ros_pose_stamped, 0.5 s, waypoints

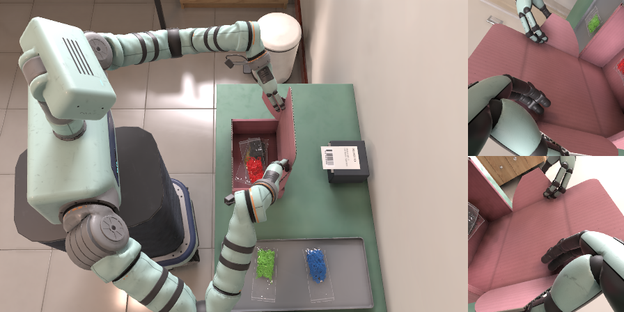R 512 -138 202, 38 2 -92, 50 84 22, 54, tips 12 5 105, 17 73 105, 3 72 105. L 557 103 202, 34 -15 -93, -16 96 -22, 54, tips 12 -6 104, 18 -73 105, 4 -72 105. Camera 323 -424 1152, 8 37 -93, 98 -19 1
right_pose: {position: {x: 0.5122, y: -0.1382, z: 0.2025}, orientation: {x: 0.278, y: 0.941, z: 0.063, w: 0.185}}
right_gripper: {position: 0.0544}
right_thumb: {thumb_x: 0.0120, thumb_y: 0.0055, thumb_z: 0.1046}
right_index: {index_x: 0.0173, index_y: 0.0728, index_z: 0.1053}
right_middle: {middle_x: 0.0035, middle_y: 0.0721, middle_z: 0.1053}
left_pose: {position: {x: 0.5573, y: 0.1032, z: 0.2021}, orientation: {x: -0.097, y: 0.977, z: -0.095, w: 0.166}}
left_gripper: {position: 0.0541}
left_thumb: {thumb_x: 0.0119, thumb_y: -0.0058, thumb_z: 0.1043}
left_index: {index_x: 0.0177, index_y: -0.0729, index_z: 0.1051}
left_middle: {middle_x: 0.0036, middle_y: -0.0719, middle_z: 0.1049}

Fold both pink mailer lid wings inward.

right_pose: {position: {x: 0.5094, y: -0.1041, z: 0.2025}, orientation: {x: 0.435, y: 0.883, z: 0.043, w: 0.169}}
right_gripper: {position: 0.0556}
right_thumb: {thumb_x: 0.0129, thumb_y: 0.0040, thumb_z: 0.1046}
right_index: {index_x: 0.0173, index_y: 0.0729, index_z: 0.1053}
right_middle: {middle_x: 0.0034, middle_y: 0.0737, middle_z: 0.1053}
left_pose: {position: {x: 0.5424, y: 0.0732, z: 0.2011}, orientation: {x: -0.265, y: 0.949, z: -0.074, w: 0.152}}
left_gripper: {position: 0.0546}
left_thumb: {thumb_x: 0.0153, thumb_y: -0.0063, thumb_z: 0.1043}
left_index: {index_x: 0.0177, index_y: -0.0727, index_z: 0.1054}
left_middle: {middle_x: 0.0026, middle_y: -0.0739, middle_z: 0.1059}
